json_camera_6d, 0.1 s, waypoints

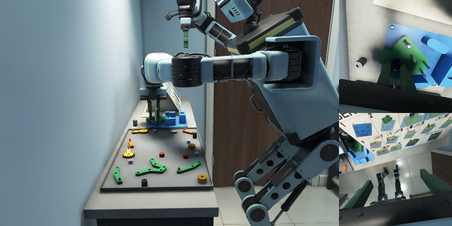R 79 -329 1312, 3 96 27, 5 -27 96, 110. L -65 12 1172, 3 97 24, 100 -3 -2, 21. Base. Camera 1181, -3 -96 -27
{"right": {"position": [0.079, -0.329, 1.312], "rotation": [-0.998, 0.012, 0.057, 0.052, -0.268, 0.962], "gripper": 0.110}, "left": {"position": [-0.065, 0.012, 1.172], "rotation": [0.016, -0.241, 0.970, 0.999, -0.025, -0.023], "gripper": 0.021}, "base": [0.000, 0.000, 0.000]}

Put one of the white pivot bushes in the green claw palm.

{"right": {"position": [0.079, -0.329, 1.312], "rotation": [-0.998, 0.012, 0.057, 0.051, -0.268, 0.962], "gripper": 0.110}, "left": {"position": [-0.066, -0.027, 1.161], "rotation": [0.016, -0.247, 0.969, 1.000, -0.021, -0.022], "gripper": 0.021}, "base": [0.000, 0.000, 0.000]}
